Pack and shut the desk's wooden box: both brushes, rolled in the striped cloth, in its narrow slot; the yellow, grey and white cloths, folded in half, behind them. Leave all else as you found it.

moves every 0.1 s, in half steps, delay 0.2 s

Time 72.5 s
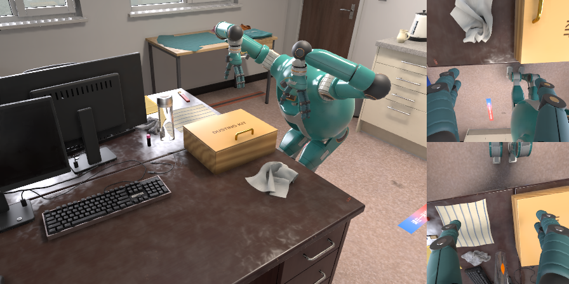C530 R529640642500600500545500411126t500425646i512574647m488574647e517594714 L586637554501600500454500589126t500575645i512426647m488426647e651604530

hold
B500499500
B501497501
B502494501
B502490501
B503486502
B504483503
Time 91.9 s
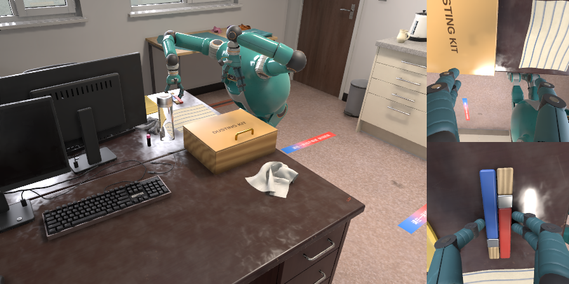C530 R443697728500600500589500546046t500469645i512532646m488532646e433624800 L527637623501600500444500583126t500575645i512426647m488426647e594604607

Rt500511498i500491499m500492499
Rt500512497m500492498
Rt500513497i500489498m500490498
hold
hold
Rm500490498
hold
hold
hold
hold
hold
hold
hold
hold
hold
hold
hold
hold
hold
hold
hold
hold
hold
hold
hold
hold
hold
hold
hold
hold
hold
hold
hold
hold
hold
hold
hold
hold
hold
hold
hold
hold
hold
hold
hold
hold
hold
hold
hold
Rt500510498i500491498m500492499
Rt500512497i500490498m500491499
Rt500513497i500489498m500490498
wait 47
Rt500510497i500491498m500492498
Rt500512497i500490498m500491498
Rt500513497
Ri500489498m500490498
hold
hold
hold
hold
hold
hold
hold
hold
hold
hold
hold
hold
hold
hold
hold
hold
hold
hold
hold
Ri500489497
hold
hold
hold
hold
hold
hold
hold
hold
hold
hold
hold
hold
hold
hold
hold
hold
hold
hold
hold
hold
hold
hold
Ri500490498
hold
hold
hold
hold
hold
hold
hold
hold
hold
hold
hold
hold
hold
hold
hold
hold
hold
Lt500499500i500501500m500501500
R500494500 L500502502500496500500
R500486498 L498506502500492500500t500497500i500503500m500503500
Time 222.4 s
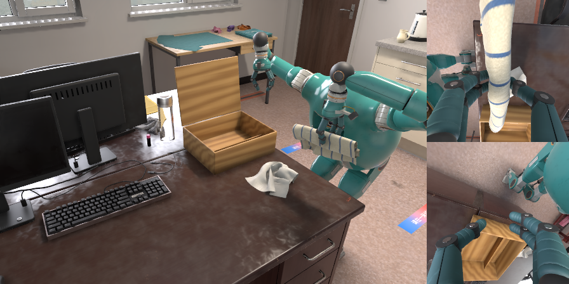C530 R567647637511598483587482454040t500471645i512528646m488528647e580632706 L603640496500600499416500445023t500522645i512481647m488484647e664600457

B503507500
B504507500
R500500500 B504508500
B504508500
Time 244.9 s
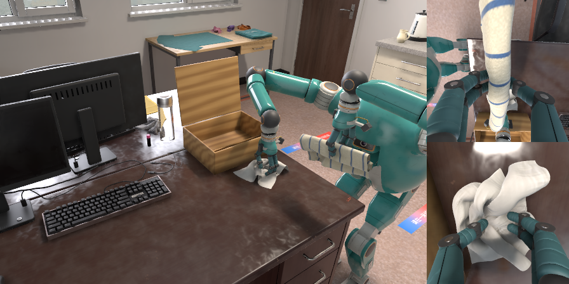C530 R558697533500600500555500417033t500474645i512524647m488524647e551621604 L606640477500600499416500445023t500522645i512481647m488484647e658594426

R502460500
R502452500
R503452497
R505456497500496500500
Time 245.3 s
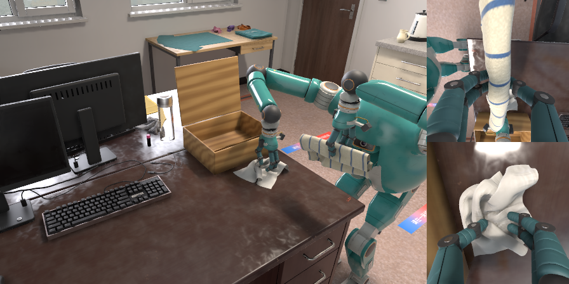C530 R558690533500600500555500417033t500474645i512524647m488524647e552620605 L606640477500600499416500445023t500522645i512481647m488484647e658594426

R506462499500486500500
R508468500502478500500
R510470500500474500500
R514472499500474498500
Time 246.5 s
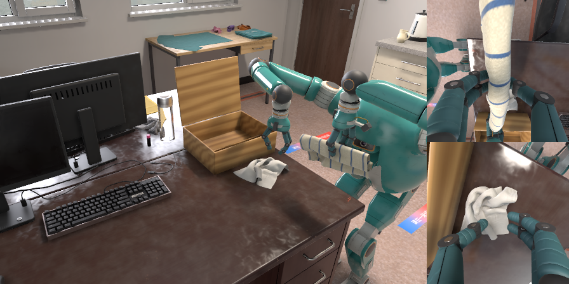C530 R567671532500600500587500451033t500474645i512525647m488524647e554612605 L606640477500600499416500445023t500522645i512481647m488484647e658594426

R522494499500480500500
R520498499500484500500
R514498499500488500500
R508498500500492498500
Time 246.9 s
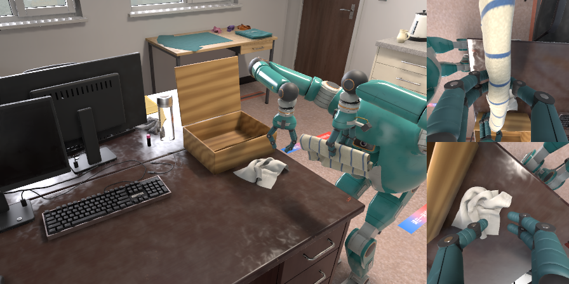C530 R572669532499600500594501467033t500474645i512525647m488524647e554611604 L606640477500600499416500445023t500522645i512481647m488484647e658594426

hold
hold
R500502500
hold
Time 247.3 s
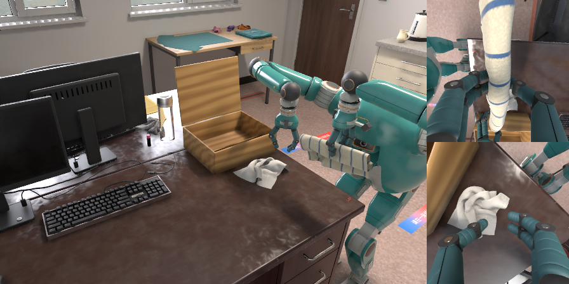C530 R574669532500600500596500472033t500474645i512525647m488524647e554611604 L606640477500600499416500445023t500522645i512481647m488484647e658594426

hold
R500500500500498500500 L498506502
R502500500500494500500i500499500 L495514507
R502500500500490500500t500501501 L492522512
R502500502500488500500 L491530514
R502500502500484500500 L491538516
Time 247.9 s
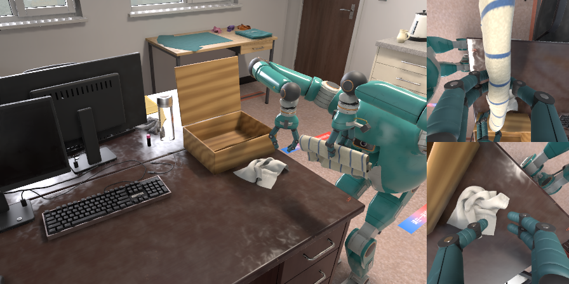C530 R574669532500600500596500473033t500474645i512525647m488524647e554611604 L605641478500600499416500445023t500522645i512481647m488484647e657595426

R500500502500482500500t500501500 L490544519
R502502502500482500500 L488546519
R502502502500482500500e502494502 L488546517
R502500502500480500500 L489546513
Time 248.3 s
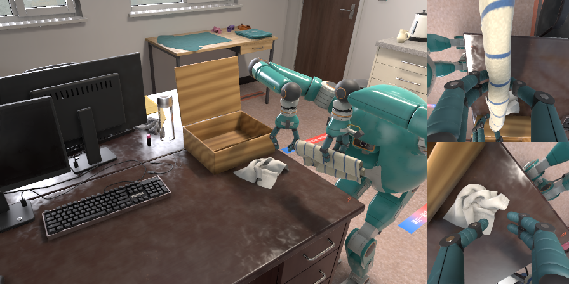C530 R575669533500600500599500485032t500475646i512524647m488524647e554612604 L603650481500600499416500445023t500522645i512481647m488484647e653597427

R502500502500482500500i500499500m500499500 L490546510502500502500
R502502502500482500500 L492544508
R502502502500482500500t500501500 L491546506
R502500502500482500500m500499500 L489546505e486514503
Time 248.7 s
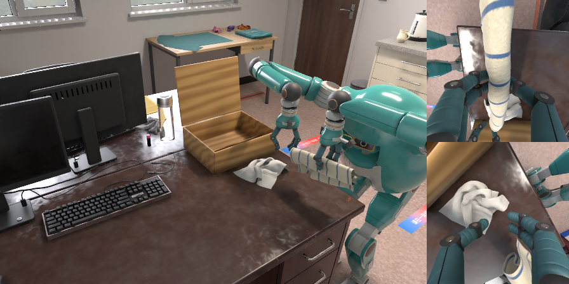C530 R575669533500600500600500499032t500475646i512524647m488524647e554611604 L601660484500600500416500445023t500522645i512481647m488484647e649602427

R502500502500480500500 L488548501
R502500502500480500500 L487546497500498500500
R502502502500482500500i500499500 L485546495
R502502502500482500500 L482544494
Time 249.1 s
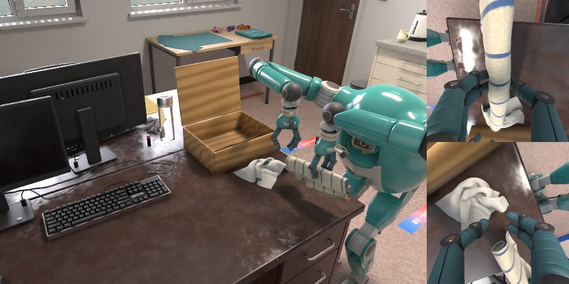C530 R576670533500600500599500514030t500476646i512523647m488523647e554611604 L598670485500600500416500445023t500522645i512481647m488484647e646606427

R502500502500482500500t500501500 L479542490
R502500502500482500500m500499500 L476536485
R502502502500482500500 L473534481
R502502502500480500500 L469532480
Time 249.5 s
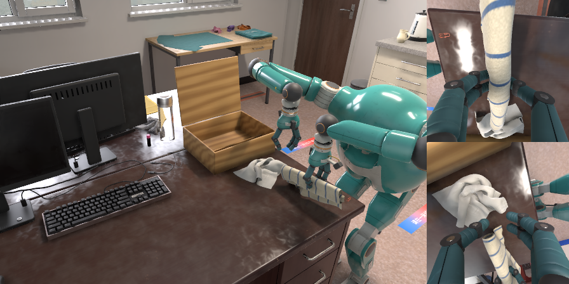C530 R576670534500600500596500527029t500476646i512522647m488523647e554612604 L594680484500600500417500444023t500522645i512481647m488484647e643612427

R502500502500480500500i500499500m500499500 L466532479
R502500502500482500500 L466530477
R502502502500482500500 L468530477
R502502502500484500500 L471528480
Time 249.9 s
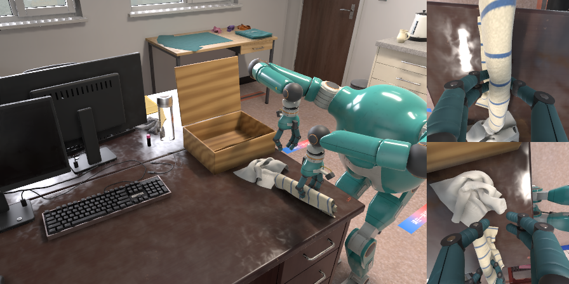C530 R577670534500600500591500541028t500477646i512522647m488522646e553613604 L588688479500600500417500444023t500522645i512481647m488484647e640617428

R500500502500486500500t500501500 L476524483
R500500502500490500500 L483516489
R500500500500494500500 L488510494
hold
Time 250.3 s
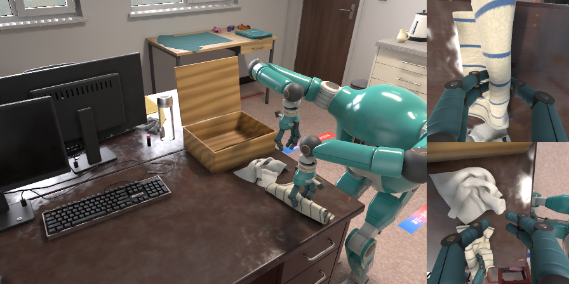C530 R577670534500600500585500552027t500477646i512521647m488521646e553613605 L581694475500600500417500444023t500522645i512481647m488484647e638621428

R500500500 L498502498
L500500498
hold
hold
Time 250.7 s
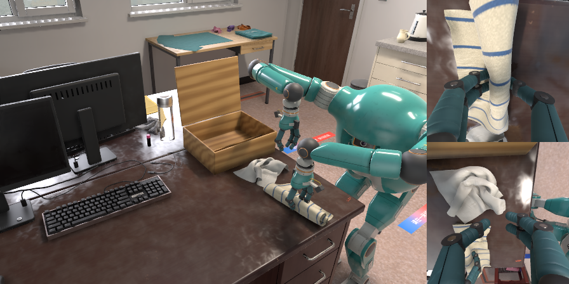C530 R577670534500600500584500555026t500478646i512521647m488521646e553613605 L580695474500600501417500444023t500522645i512481647m488484646e638622429

L500502500
L500504500
L500506500
L500506500
L500506500
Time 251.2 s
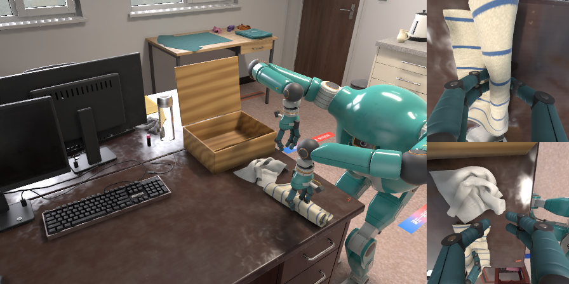C530 R577670534500600500584500555026t500478646i512521647m488521646e553613605 L580696474500600501417500444023t500522645i512481647m488484646e638623428

L498504500
L498504500
L500502500
hold
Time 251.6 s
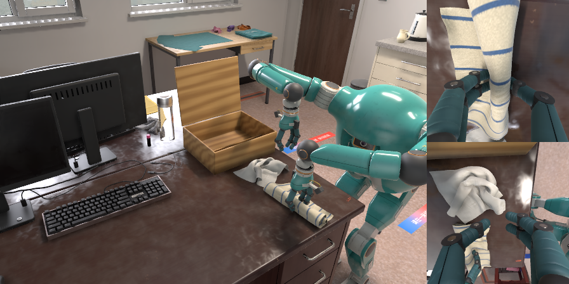C530 R577670534500600500584500555026t500478646i512521647m488521646e553613605 L580697474500600501417500444023t500522645i512481647m488484646e637623429

hold
Lt500480492
Lt500487495i500509497m500508497
Lt500501499i500495499m500494499
Lt500511500i500486500m500484500
Lt500514500i500484500m500482500
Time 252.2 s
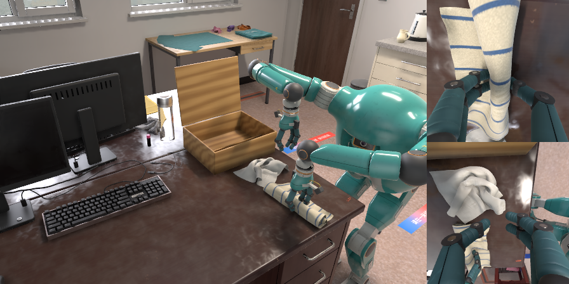C530 R577670534500600500584500555026t500478646i512521647m488521646e553613605 L580697474500600501417500444024t500522645i512481647m488483646e637623429

Li500488500
Lt500505500i500495500m500494500
hold
hold
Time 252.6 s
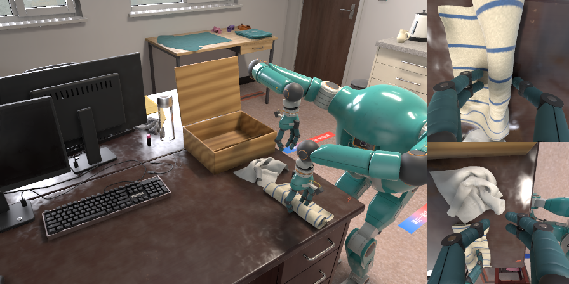C530 R577670534500600500584500555026t500478646i512521647m488521646e553613605 L580697474500600500417500444052t500535645i512466646m488466646e637623429

hold
R503502495 L500490500m500501500
R504504491 L500478500m500500501
R505508485 L502466498t500495500i500504500m500503500
R506510480e494500475 L502458500t500498500i500502500m500502500e507472505
R506514474e494500466 L502458502t500494499i500505499m500505499
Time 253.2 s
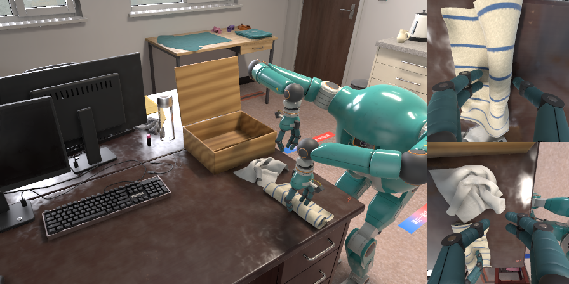C530 R578671533500600500584500555026t500478646i512521647m488521646e553613603 L580695474500600500417500444053t500535645i512466646m488466646e638622429

R507516468e492504463 L506462501t500498500i500502500m500503500
R508518463e492508455 L516476496t500495500i500504500m500504500
R507520459e492508455 L525490492t500498501
R509520457 L540498485t500497500m500503500
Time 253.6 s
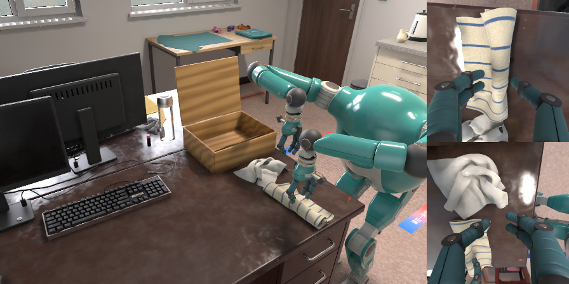C530 R579673528500600500584500555026t500478646i512521647m488521646e551614596 L580686474500600500417500444044t500530645i512470646m488470646e639617429

R506520455 L551498482t500491498i500507499m500507499
R505524458 L558498483t500499500i500501500m500501500
R503526460 L556500485t500494499i500505499m500505499
R504530462 L553506488t500501501i500502501m500502501
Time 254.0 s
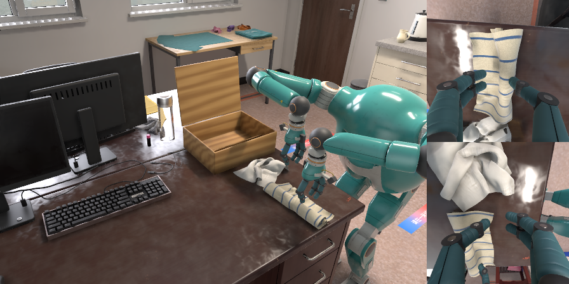C530 R580678518500600500584500555026t500478646i512521647m488521646e550616586 L589684471500600500417500444036t500526645i512473646m488474646e646615424

R503534467 L545514492t500497500i500503500m500503500
R500534473 L538520495t500500501i500501501m500501501
R499530478 L533522499t500497500i500502500m500502500
R498524484 L523520501t500491497i500507498m500507498
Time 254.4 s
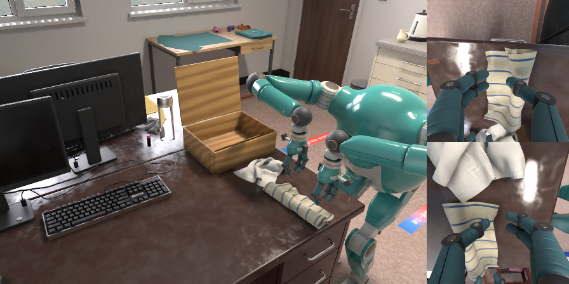C530 R581684510500600500584500555026t500478646i512521647m488521646e549620577 L600686469499600500417500444029t500523645i512477646m488477646e654615418

R500518490 L515514501t500498499i500502499m500502499
L508506500t500503501i500500501m500500501
R500502498 L502502502t500505502
hold
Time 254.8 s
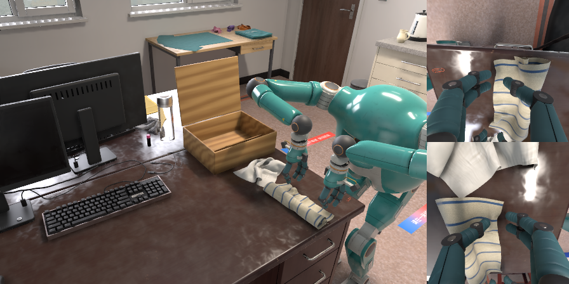C530 R581690506500600500584500555026t500478646i512521647m488521646e549624573 L606690468500600500417500444019t500517643i512481645m488482645e657616416

hold
R498502498i500499500m500499500 L497500497
R493502495t500501500m500501500 L493502495i500501499m500502499
R488506492t500505499i500497499m500497500e501496496 L490506492t500499500m500501499
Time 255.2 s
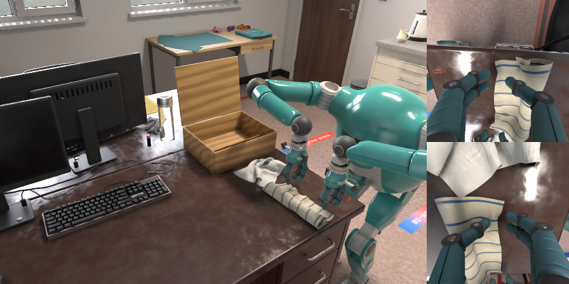C530 R581690506500600500584500555026t500478646i512521647m488521646e549624573 L606690469500600500417500444026t500522645i512479647m488479647e657617416

R486508491t500502500i500498500 L488508491t500498500i500502500m500502500
R488508491t500506498i500495499m500495499 L486510491t500496499i500504499m500504499
R488512492t500501500i500498500m500498500 L488512492t500498500i500502500m500502500
R491514496t500504499i500497499m500497499 L493512495t500495499i500503499m500504499
